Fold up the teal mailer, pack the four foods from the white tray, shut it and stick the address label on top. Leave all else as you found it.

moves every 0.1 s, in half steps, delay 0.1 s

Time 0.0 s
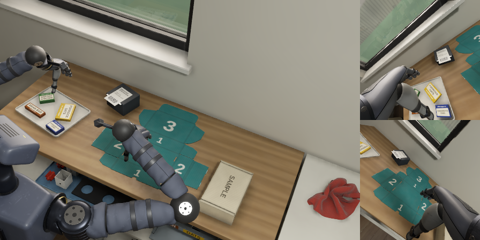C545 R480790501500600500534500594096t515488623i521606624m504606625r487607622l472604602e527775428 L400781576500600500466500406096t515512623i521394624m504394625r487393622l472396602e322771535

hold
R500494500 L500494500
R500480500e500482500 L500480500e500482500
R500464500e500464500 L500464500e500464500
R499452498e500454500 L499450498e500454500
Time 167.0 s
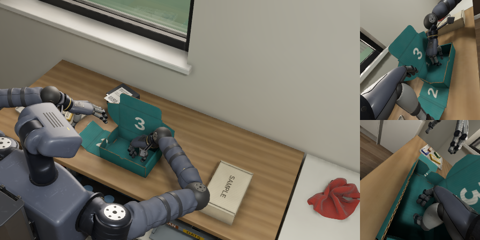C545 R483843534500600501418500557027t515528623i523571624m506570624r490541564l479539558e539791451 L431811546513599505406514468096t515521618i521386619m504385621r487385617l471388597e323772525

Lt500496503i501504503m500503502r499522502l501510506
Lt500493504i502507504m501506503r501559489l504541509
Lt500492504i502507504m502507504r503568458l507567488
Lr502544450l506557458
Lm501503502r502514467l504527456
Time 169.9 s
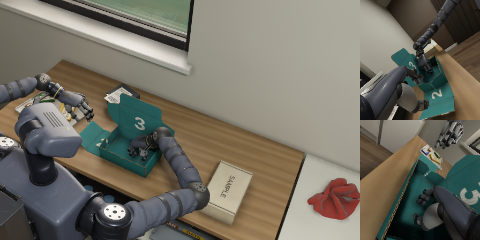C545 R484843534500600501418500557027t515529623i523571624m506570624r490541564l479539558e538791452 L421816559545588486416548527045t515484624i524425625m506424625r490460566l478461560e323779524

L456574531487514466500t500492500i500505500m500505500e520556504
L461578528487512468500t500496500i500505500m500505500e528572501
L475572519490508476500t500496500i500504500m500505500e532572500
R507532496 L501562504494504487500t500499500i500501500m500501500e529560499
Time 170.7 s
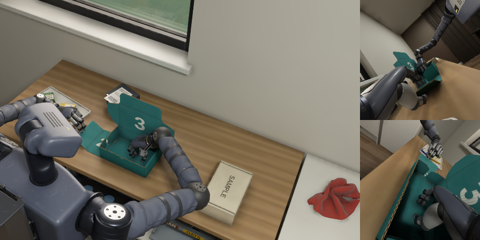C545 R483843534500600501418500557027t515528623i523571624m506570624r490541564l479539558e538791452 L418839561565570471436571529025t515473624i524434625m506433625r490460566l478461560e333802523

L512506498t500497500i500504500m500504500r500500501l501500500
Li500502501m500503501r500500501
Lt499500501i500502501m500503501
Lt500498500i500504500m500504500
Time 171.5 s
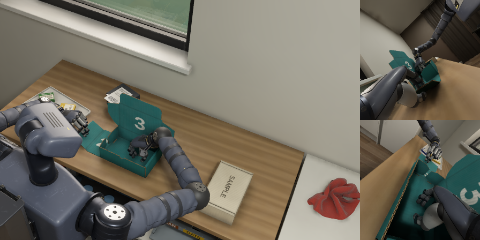C545 R483843534500600501418500557027t515528623i523571624m506570624r490541564l479539558e538791452 L420840560565571472435571529008t515466624i524443625m506443626r490460566l479461560e333802523

Lt500496500i500505500m500506500
Lt500494500i500505500
L505500503502500506500t500496500m500501500
L514492498511500526500t500492497i499503498m500504497r500500499l500500499e490482501
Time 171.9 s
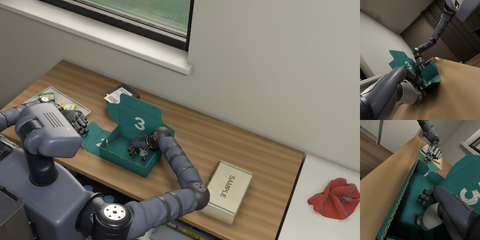C545 R483843534500600501418500557027t515528623i523571624m506570624r490541564l479539558e538791452 L420839560565571472435571529001t515464625i524448626m506447626r490460566l479461560e333802523

L527480491520502548500t501486495i498506497m500507496r500500497l500500497e486462509
L537470486528502565500t502481492i498507496m499509495
L545466483529500568500t502482493m499508496r500500497l501500497
L547464482527500563500t502482493i498508497m499508496r500500497
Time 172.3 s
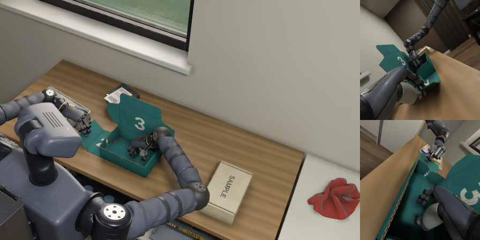C545 R483843534500600501418500557027t515528623i523570624m506570624r490541564l479539558e538791452 L425835558534593484416537538000t515462624i524449625m506448625r490460563l479461557e332792528

L545462483523498551500r500500497l500500498
L541462484516498535500r500500497l500500498
L540462487508498518500
L540464487503500508500r500499497l500499498
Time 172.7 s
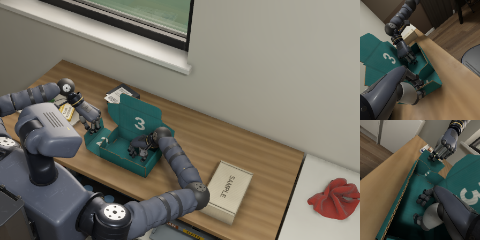C545 R483843534500600501418500557027t515528623i523571624m506570624r490541564l479539558e538791452 L432827554502600499409502541000t515461624i524449625m506448625r490460560l479460554e341788534

L543464484501500504500
L547468482
L551474481t502484494m499510495r499499499l500499498
L552484479e537496515
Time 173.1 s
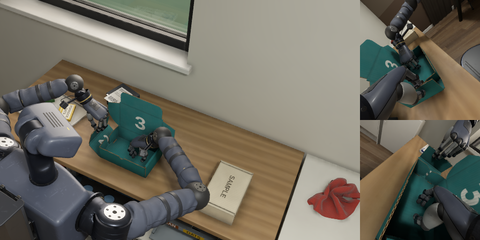C545 R483843534500600501418500557027t515528623i523570624m506570624r490541564l479539558e538791452 L441820550500600501409499541000t515461624i524448626m506448626r490459557l479459552e349787538

L556490477e539496515
L556498477r500498499
L549502482
L528506491
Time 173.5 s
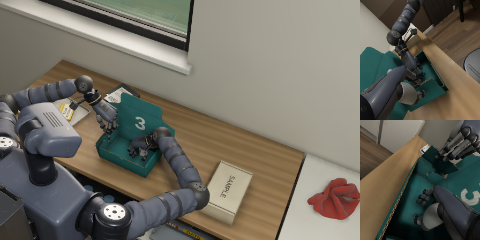C545 R483843534500600501418500557027t515528623i523571624m506570624r490541564l479539558e538791452 L451816545500600501409499541000t515462624i524448626m506448626r490458556l478459551e358786541

hold
L505508503
hold
Lt502488496i498507497m499506496
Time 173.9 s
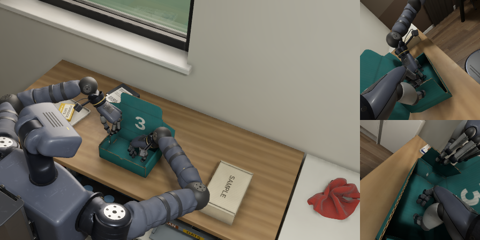C545 R483843534501600501418500557027t515528623i523570624m506570624r490541564l479539558e538791452 L453816544499600501409499540000t515462624i524448626m506448626r490457556l478459551e359786541

Lt501496499i499502499m500502499
L503508503t500501500i500499500m500499500
Lt500502500i500498500m500498500
Lt500503500i500497500m500497500
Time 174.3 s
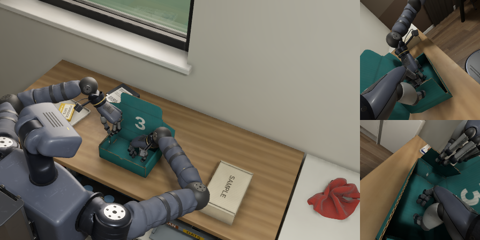C545 R483843534500600501418500557027t515528623i523570624m506571624r490541564l479539558e538791452 L454817544500600501409499541003t515464624i524445626m506447626r490457556l478459551e359787541

Lt500504500i500496500m500495500
Lt500509500i501488500m500489500r500500503l501502503
Lt501510499i500492499m500491499r500501504l500502505
Lt501508499r500502507l500501504
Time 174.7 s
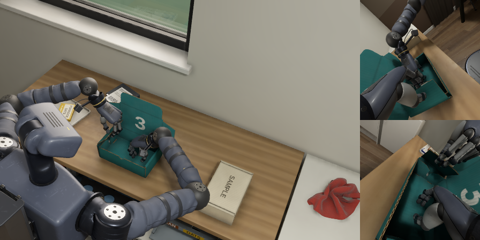C545 R483843534500600501418500557027t515528623i523571624m506571624r490541564l479539558e538791452 L454817544500600501409500541019t514472624i524437626m506438626r490457558l479460552e358787541

Lr500501504l500500505
L499498504497500499500t501505500i500497500m500497500r500500503
L483474512496500493500m500497500r500500502l501501503
L465456520494500487500t500505500i500495500m500494500l501500501
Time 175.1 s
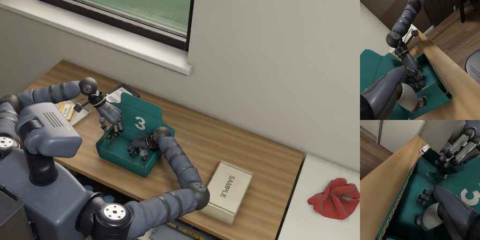C545 R483843534500600501418500557027t515528623i523571624m506571624r490541564l479539558e538791452 L453816544501600500409501541031t515480624i524434625m506434625r490458563l478461558e356786541

L446462528492500482500t500501500m500496500r500501501l500500501
L435480534489500478500t500502500i500494500m500494500r500501501l500500501
L428494538488500477500t500499501r500501501
L436500536489500478500t500498501
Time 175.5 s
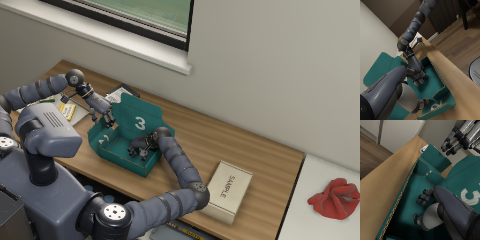C545 R483843534500600501418500557027t515528623i523571624m506571624r490541564l479539558e538791452 L441809549515599494410517540041t515483624i524427625m506427625r490460565l478461560e342786535

L463504523493500485500r500500501
L490504509
hold
hold
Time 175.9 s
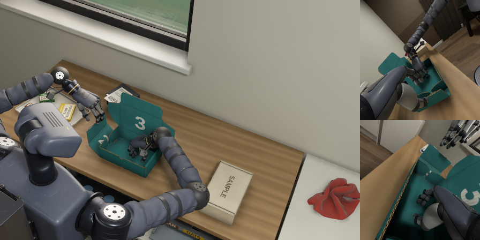C545 R483843534500600501418500557027t515528623i523570624m506571624r490541564l479539558e538791452 L434808553524596490412526539040t515481625i524426625m506426625r490460566l479461560e337787532

L469516533490500482500t500503500i500497501m500497500
L437528559481500462500t500504500i500496501m500496500e458514468
L434546562483500461500t500505500i500495500m500495500
L456560544489500474500m500497500
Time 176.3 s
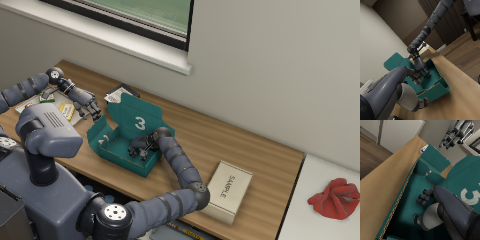C545 R483843534500600501418500557027t515528623i523571624m506571624r490541564l479539558e538791452 L426812559540590482418544536046t515484625i524423626m506422625r490460566l479461560e331789528

L486576521
L509578503498500501500
L534554489501500502500
L552524479499500496500
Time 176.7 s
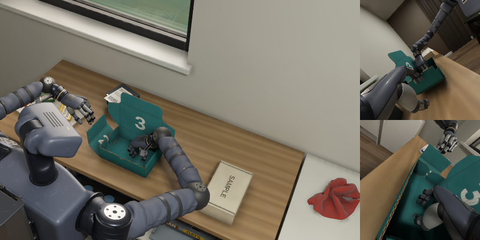C545 R483843534500600501418500557027t515528623i523570624m506571624r490541564l479539558e538791452 L424826562547586479421551535051t515486625i524420625m506420625r490460566l479461560e333796526

L558506477493500485500e518522503
L554504478488500477500
L547506482486500471500
L545510483486500471500
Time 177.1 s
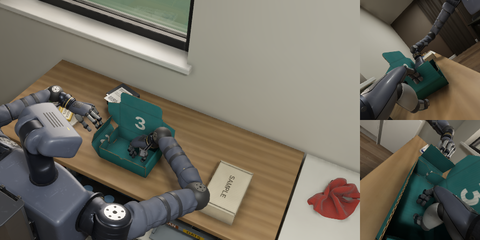C545 R483843534500600501418500557027t515528623i523570624m506571624r490541564l479539558e538791452 L436827557557578475429563532051t515486625i524420625m506420625r490460566l479461560e337802526

L545514483490500476500
L547516482492500484500i499501500e529548486
L547512482
L547510482501500502500t500498500i499500500m500501500
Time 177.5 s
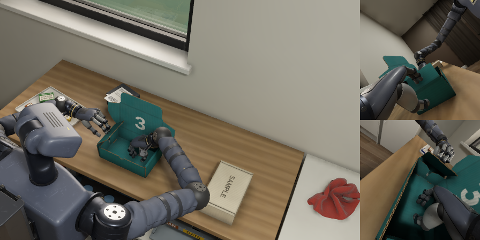C545 R483843534501600501418500557027t515528623i523570624m506571624r490541564l479539558e538791452 L445829552569566469440575527051t515486625i524420625m506420625r490460566l479461560e343812524

L545510483510500524500t500494499i500502500m500503500r500500499l500500499
L541512484519500546500t500489499i500504500m500505500r500500497l501500497
L530514490525500557500t500493499i500503500m500503500
L521518493526500559500r500500497l501500498
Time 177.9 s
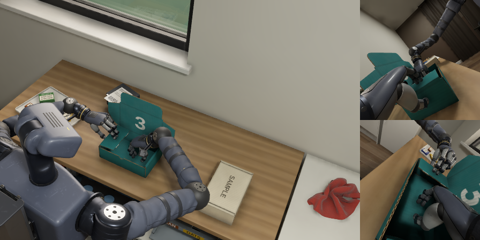C545 R483843534501600501418500557027t515528623i523570624m506571624r490541564l479539558e538791452 L452831549552582477425557534044t515483624i523423625m506423625r490460564l479461558e346805530

L518522496522500554500r500499498l500499498
L514522498520498548500
L508520499517500539500e532466525
L503516503513500534500
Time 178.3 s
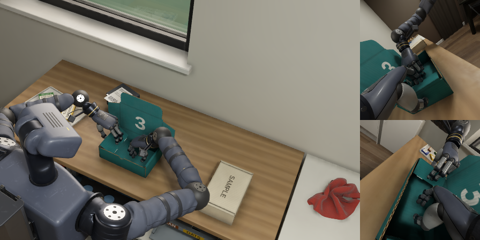C545 R483843534501600501418500557027t515528623i523570624m506571624r490541564l479539558e538791452 L454834548519598492411520540043t515481624i523424625m506424625r490459562l479460556e352795537

L501514504511500528500t501492499i500503499m500504499
L499510504509500522500i500504499m500505499r500500499
L499506504504500513500t500495500i500503500
Lt500495500i500503501m500504500
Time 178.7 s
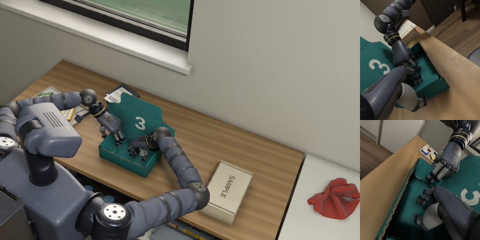C545 R483843534500600501418500557027t515528623i523570624m506571624r490541564l479539558e538791452 L452836549501600500409501541035t516477623i523427624m506426624r490459561l479460556e357792539

Lt500494499i500503500m500504499l500500499
Lt501491498i500505499m500505499r500499499
Lt501490498i500505499m500506499
L503504503t501489498i500505499r499499498l500499499
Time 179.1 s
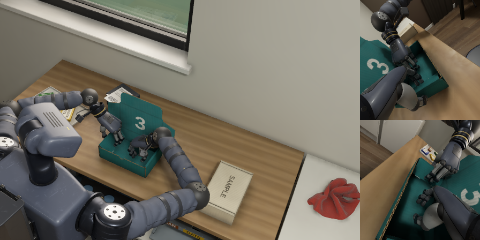C545 R483843534501600501418500557027t515528623i523570624m506571624r490541564l479539558e538791452 L452836549500600500409500541030t515474623i523430625m506429624r490459560l479460555e357792539

Lt501489498m500505499
Lt501487497i500505499m500505499l500499498
Lt501486497m500506499r500500499
Lt502485496i499505499r500500498
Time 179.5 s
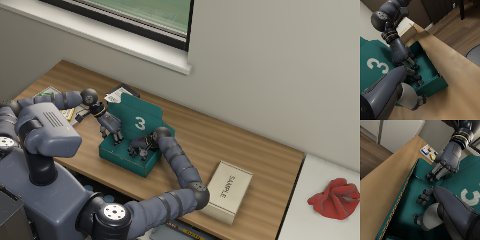C545 R483843534501600501418500557027t515528623i523570624m506571624r490541564l479539558e538791452 L452836549500600500409500541023t515472623i523434624m506433624r490458559l478459553e357792539

Lt502483495i499505499m499506498r500499498
Ll500500499
Lt501486496i500503500m500504499
Lt501488497i500501500m500502500r500500499
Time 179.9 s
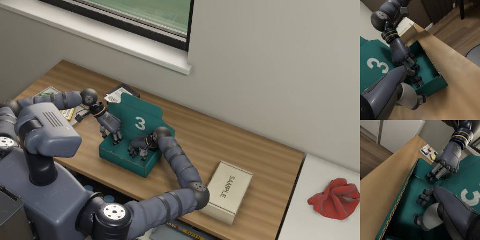C545 R483843534501600501418500557027t515528623i523570624m506571624r490541564l479539558e538791452 L452836549500600500409500541020t515471623i523436624m506436624r490457557l478459552e356792539

L505504503495500491500t501491498m500501500
L503508501487500473500t501493498i500499500m500499500l501499499
L499510503482500459500t501489497i500501500m500501500
L497512505484500465500t501487497
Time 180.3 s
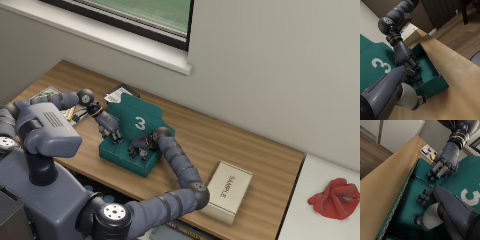C545 R483843534501600501418500557027t515528623i523570624m506571624r490541564l479539558e538791452 L452836549516598493410517540022t515472623i523435624m506434624r490457556l478458551e351796536

L498514507489500478500t502488497m500503499
L501514504t502490498i500503499
L503514503t501492498m500504498
L501516504t501492499
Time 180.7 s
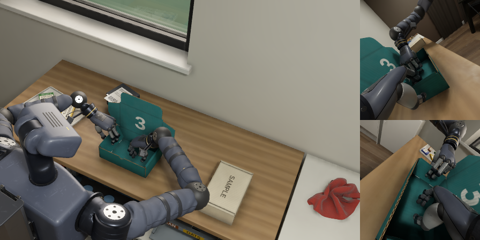C545 R483843534501600501418500557027t515528623i523570624m506571625r490541564l479539558e538791452 L451836550526596489412528539019t515468623i524435625m506434624r490457556l478458551e348798534

L499516504
L499516504i499504499
L497518505
Lt501493498r500500499
L497520505500498506500
L499520504503498516500
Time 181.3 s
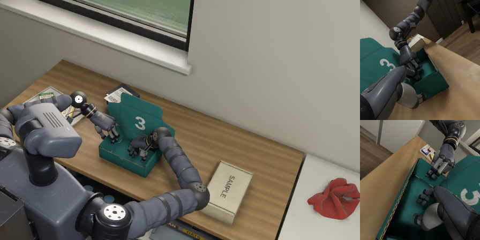C545 R484843534500600501418500557027t515529623i523571624m506571625r490541564l479539558e538791452 L451836550525596490412526540019t516467623i523434625m506434624r490456556l478458551e348798534

L503520503509500528500
L504522501514500542500i499506499m500506499
L507526502516498543500e544472525
L503530503510498530500
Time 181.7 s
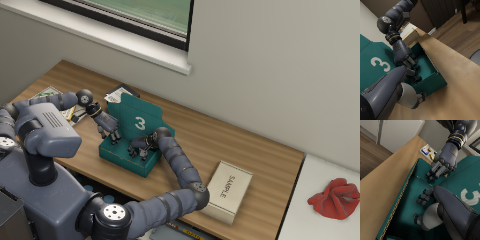C545 R484843534500600501418500557027t515529623i523571624m506571625r490541564l479539558e538791452 L451837550501600501409500541015t516467622i523437624m507436624r490457555l478458550e355793538

L499534504506500517500
L494544506501500508500
L494550506t500491498i500502500
Lt500490498
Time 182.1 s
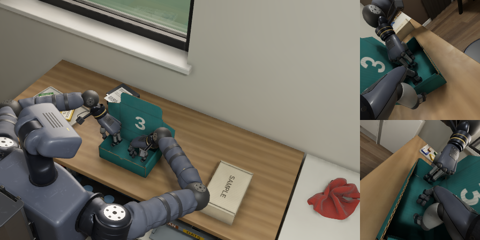C545 R484843534500600501418500557027t515529623i523571624m506572625r490541564l479539558e538791452 L451839550496600506409494541015t516468623i522439624m506439624r490457553l478458550e357792539

hold
L489546506
hold
L489548506
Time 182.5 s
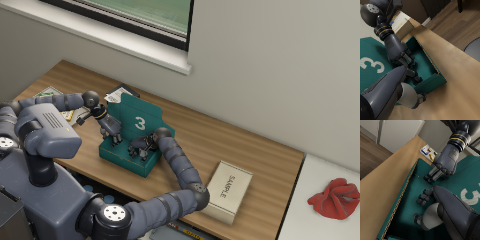C545 R484843534500600501418499557027t515529623i523571624m506572625r490541564l479539558e538791451 L451839550495600507409493541014t516468624i523439624m506439623r490457552l478458550e358792539

L487554506
L487560506
hold
hold
